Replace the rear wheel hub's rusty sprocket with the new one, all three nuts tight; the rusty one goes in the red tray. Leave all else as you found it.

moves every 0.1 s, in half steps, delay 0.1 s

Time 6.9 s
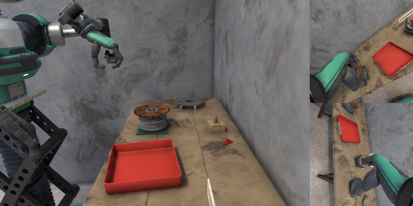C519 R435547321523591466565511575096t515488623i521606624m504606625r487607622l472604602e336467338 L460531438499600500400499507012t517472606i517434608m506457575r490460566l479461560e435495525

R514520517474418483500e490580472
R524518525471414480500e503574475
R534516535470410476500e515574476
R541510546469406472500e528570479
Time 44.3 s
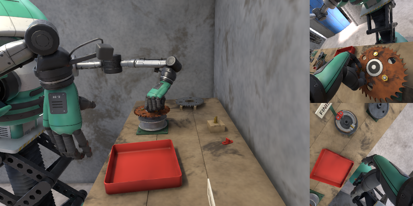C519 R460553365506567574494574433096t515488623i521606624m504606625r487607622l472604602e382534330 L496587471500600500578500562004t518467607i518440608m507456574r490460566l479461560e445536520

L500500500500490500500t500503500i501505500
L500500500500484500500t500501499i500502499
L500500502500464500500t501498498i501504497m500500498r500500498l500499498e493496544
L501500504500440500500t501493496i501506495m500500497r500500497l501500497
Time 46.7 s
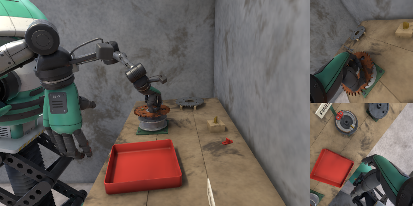C519 R460553365506567574494574433096t515488623i521606624m504606625r487607622l472604602e381534330 L496587471500600500477500403002t518466606i519442608m507455563r490458556l478459551e445522516

L500500500500408500500e502510428
L500500500500436500500e499504449
L500500500500468500500
L500500502500490500500
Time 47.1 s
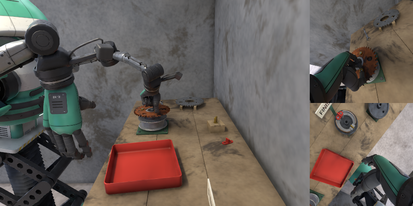C519 R460553365506567574494574433096t515488623i521606624m504606625r487607622l472604602e382534330 L496587471500600500524500403002t518466606i519442608m507455563r490458556l478459551e445523505

hold
L500500502500500500500
Lt500495498i501507496r500499500
L500500502500502500500t500498499i500503498
L500500502500506500500t500501500i500499500r500501500
L500500502500524500500r500501500
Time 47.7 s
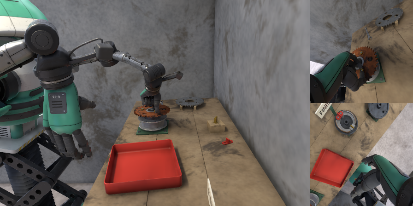C519 R460553365506567574494574433096t515488623i521606624m504606625r487607622l472604602e382534330 L496587471500600500524500403002t518466606i518442608m507455563r490457556l478459551e445523505

L498500502500546500500t500503500i500498500
L498500502500578500500t500503500i500497500e495466550
L499500504500604500500t500505501i500494500m500500501r500500501l500500501
L499500504500618502500t500504500i499495499m500501505r500500503l500500503e484458583
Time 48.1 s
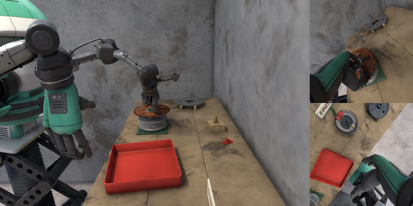C519 R460553365506567574494574433096t515488623i521606624m504606625r487607622l472604602e382534330 L496587471500600500484500401007t518469606i519439608m507455563r490458556l478459551e444517515

L500500502500620502500m500502507r500501503l500501503
L500500500500620500500t500499500i499499500m500501507r500501507l501502506e472474594
L500500500500622500500m499500506
L498500500500622500500m499499504l500500503e461496601
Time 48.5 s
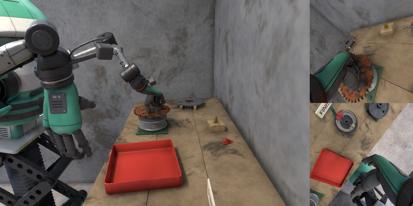C519 R460553365506567574494574433096t515488623i521606624m504606625r487607622l472604602e382534330 L496587472500600500416500446011t518472606i518435608m507457570r490459562l479461556e438512534

L498502500500622502500r500500502l500500502
L500500500498614500500m500500502r500500502e461516582
L502500500498604500500
L504498499498594500500
